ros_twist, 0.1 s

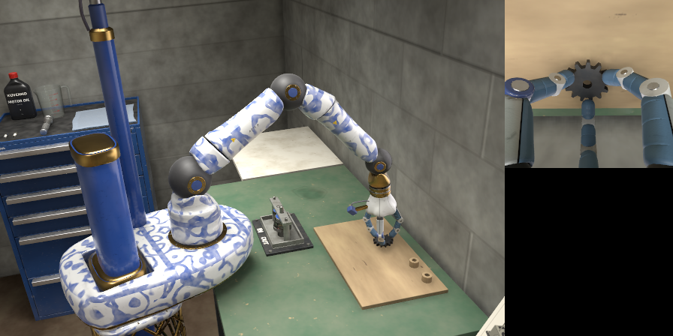R 580 -169 42, 9 -2 -100, 74 67 5, 39, tips 0 -28 145, 24 13 146, -25 13 146. Base. Camera -353 -1115 891, 43 80 -42, 86 -50 -7

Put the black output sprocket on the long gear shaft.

twist: {linear: {x: -0.127, y: 0.130, z: 0.123}, angular: {x: -0.12, y: -0.60, z: 0.00}}
gripper: {position: 0.025}
thumb: {thumb_x: 0.000, thumb_y: 0.000, thumb_z: 0.000}
index: {index_x: 0.000, index_y: 0.000, index_z: 0.000}
middle: {middle_x: 0.000, middle_y: 0.000, middle_z: 0.000}
cmd_vel: {linear: {x: 0.000, y: 0.000}, angular: {z: 0.00}}
